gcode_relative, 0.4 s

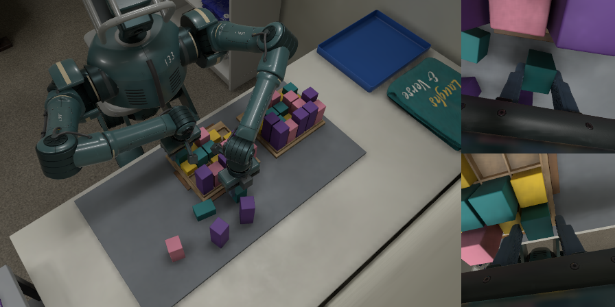R 291 -19 84, -20 -2 -98, 11 -99 0, 48. L 486 69 66, 1 1 -100, -4 100 1, 37. Base. Camera 900 -227 1075, -45 29 -85, 53 85 1

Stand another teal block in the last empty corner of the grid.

T1 G91 G1 X4.5 Y-4.3 Z28.5 A3.0 B3.7 C-12.1 S48.0
T2 G91 G1 X-2.7 Y1.4 Z65.3 A0.0 B0.0 C0.0 S0.1
